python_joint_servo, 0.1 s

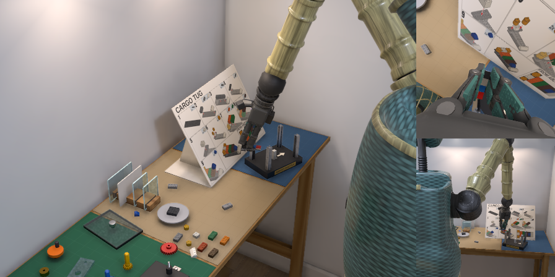R joints 139 18 -12 117 52 -9 -92, 678 -394 137, 29 10 -95, 33 -94 0, 15. Torso joints 703. Base. Camera -68 1049 1116, 45 -73 -52, -85 -53 0
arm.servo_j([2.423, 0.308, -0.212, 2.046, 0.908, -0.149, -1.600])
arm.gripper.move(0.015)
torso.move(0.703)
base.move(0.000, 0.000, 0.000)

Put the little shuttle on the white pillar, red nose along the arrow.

arm.servo_j([2.477, 0.256, -0.305, 2.039, 0.837, -0.309, -1.687])
arm.gripper.move(0.011)
